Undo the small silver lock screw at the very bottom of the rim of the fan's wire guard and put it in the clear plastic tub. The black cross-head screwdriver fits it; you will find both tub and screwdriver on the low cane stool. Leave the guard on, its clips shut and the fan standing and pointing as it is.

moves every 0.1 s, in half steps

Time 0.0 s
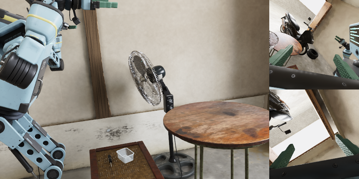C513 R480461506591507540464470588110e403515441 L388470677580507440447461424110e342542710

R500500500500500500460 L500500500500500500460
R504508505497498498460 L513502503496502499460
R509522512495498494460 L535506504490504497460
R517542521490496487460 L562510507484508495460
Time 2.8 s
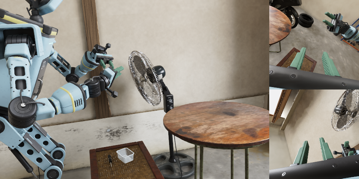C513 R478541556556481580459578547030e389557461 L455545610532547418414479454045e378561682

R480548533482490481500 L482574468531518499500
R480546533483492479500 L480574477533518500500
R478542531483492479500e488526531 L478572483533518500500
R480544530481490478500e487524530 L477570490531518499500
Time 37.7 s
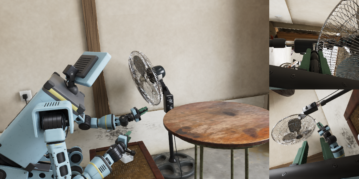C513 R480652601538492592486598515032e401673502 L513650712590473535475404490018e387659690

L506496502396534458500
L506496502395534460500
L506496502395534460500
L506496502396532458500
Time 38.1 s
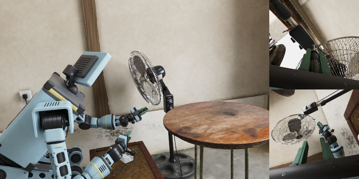C513 R480652601538492592486598515032e401673502 L513650711590473535456437564018e387658691

L506496502396532458500
L505494504395534460500
L505494504395534460500
L506496502402530460500
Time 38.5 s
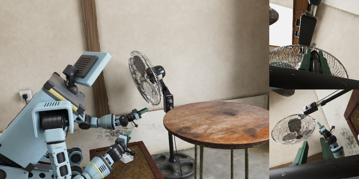C513 R480652601538492592486598515032e401673502 L513650711590474534468513594018e387658691

L506496502437518474500
hold
hold
hold
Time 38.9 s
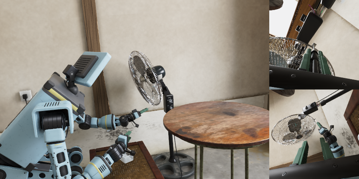C513 R480652601538492592486598515032e401673502 L513650711590473535474532591018e388658691

L499498502
L493500500506498502500
L494502498541486516500
L497502500580474531500
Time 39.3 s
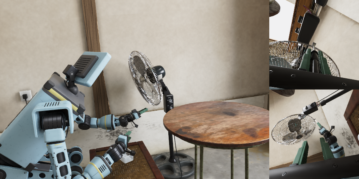C513 R480652601538492592486598515032e401673502 L512650711590473535466510594017e387659691

L499500502599468538500
L499498502602468541500
L499498502602468541500
L499500502604468539500
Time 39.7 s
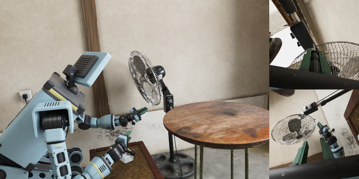C513 R480652601538492592486598515032e401673502 L512650711590473535457435562017e386659691

L499500502604468539500
L500500500604466539500
L498498499602466541500
L500498500602468541500
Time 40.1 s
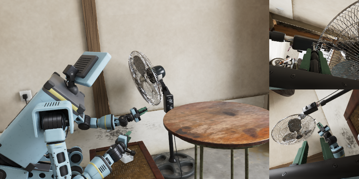C513 R480652601538492592486598515032e401673502 L512650711590474535476404488017e386659690

L500496500602468541500
L500498500604468539500
L498500499604468539500
L500500500604468539500
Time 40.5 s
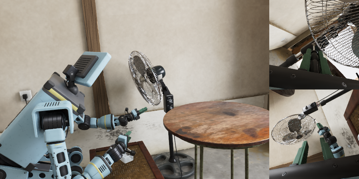C513 R480652601538492592486598515032e401673502 L512650711590474534512439422017e386659690

L501500496604466539500e500498503
L501500496604466539500
L500498500602468541500
L500498500602468541500
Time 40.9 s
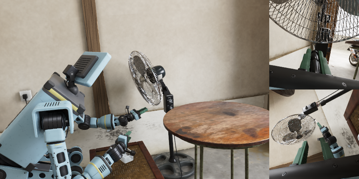C513 R480652601538492592486598515032e401673502 L512649711590474534539516410017e386659691

L500500500604468539500
L500502500604468539500
L501500498602466541500
L502500497595468537500
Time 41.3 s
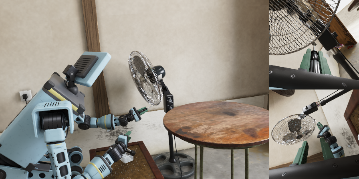C513 R480652601538492592486598515032e401673502 L512650710590474535540582459017e386659691

L501500498560480523500
L499500502523494510500
hold
hold
